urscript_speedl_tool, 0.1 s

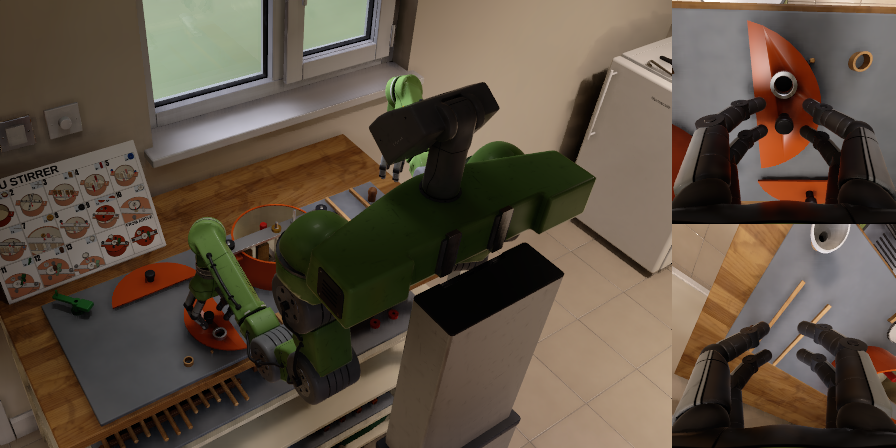R 234 1165 1580, 0 100 0, -28 0 -96, 30, tips 19 -23 147, 18 23 147, -18 23 147, -18 -23 147. L -208 1303 1147, 0 100 -1, -83 -1 -56, 40, tips 18 28 146, 18 -28 147, -18 -28 146, -18 28 147. Base. Camera 1367, 4 65 76, 100 -7 0

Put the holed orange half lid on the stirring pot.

speedl(in_tool([0.000, 0.000, 0.000, 0.00, 0.00, 0.00]), a=5) # right
rq_move(194) # right
set_thumb([0.000, 0.000, 0.000]) # right
set_index([0.000, 0.000, 0.000]) # right
set_middle([0.000, 0.000, 0.000]) # right
set_ring([0.000, 0.000, 0.000]) # right
speedl(in_tool([-0.001, 0.003, 0.073, 0.00, 0.00, 0.00]), a=5) # left
rq_move(175) # left
set_thumb([0.000, 0.000, 0.000]) # left
set_index([0.000, 0.000, 0.000]) # left
set_middle([0.000, 0.000, 0.000]) # left
set_ring([0.000, 0.000, 0.000]) # left
set_base([0.000, 0.000, 0.00])
